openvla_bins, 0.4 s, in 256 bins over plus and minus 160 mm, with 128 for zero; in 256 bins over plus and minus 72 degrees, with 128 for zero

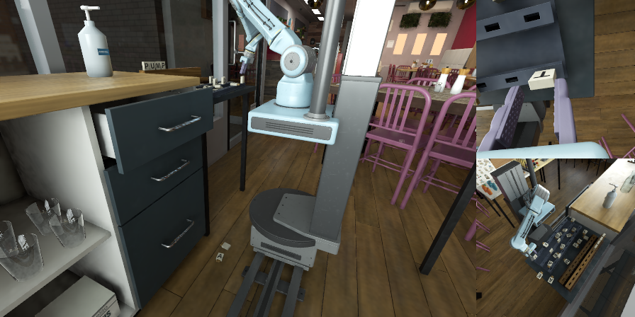R 36 -548 1402, -31 81 50, 34 -40 85, 37. Base. Camera 982, 3 -91 -42

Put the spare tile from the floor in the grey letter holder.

127 128 128 127 130 124 130 128 128 128
